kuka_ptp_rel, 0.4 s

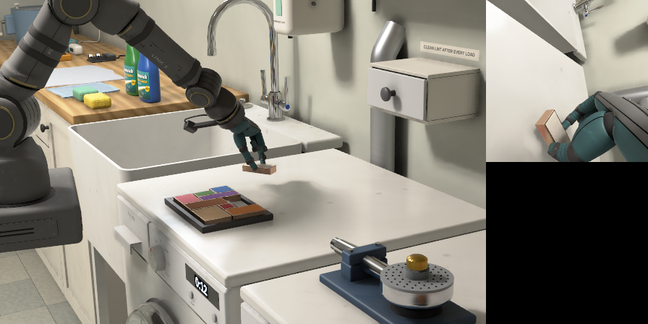R joints 19 27 22 110 38 5 -90, 562 35 904, 26 -27 -93, 73 69 1, 13, tips 13 20 104, 13 55 105, 5 37 54. Torso joints 537. Base. Camera 127 -1579 1373, 23 93 -27, 97 -25 -4

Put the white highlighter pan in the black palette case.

PTP_REL {A1 0.55, A2 -7.08, A3 -6.26, A4 9.31, A5 3.78, A6 -5.76, A7 6.54}
GRIP(0.0)
